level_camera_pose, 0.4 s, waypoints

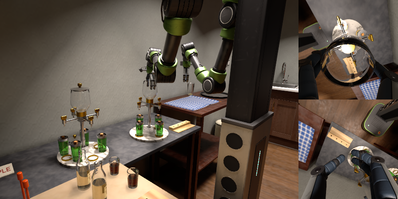R 272 202 1486, 0 100 0, -17 0 -99, 15, tips 0 -16 145, 12 16 147, -12 15 147. L 11 242 1414, 0 100 -1, -32 1 95, 92, tips 0 55 145, 12 -55 147, -12 -54 147. Base. Camera 608, 0 23 97, 100 -2 0
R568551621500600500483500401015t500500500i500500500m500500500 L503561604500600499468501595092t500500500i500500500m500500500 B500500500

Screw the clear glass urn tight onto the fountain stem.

R568550621500600500484500401014i500499500 L503561604499600500442499581101t500504500i500495500m500495500 B499500500
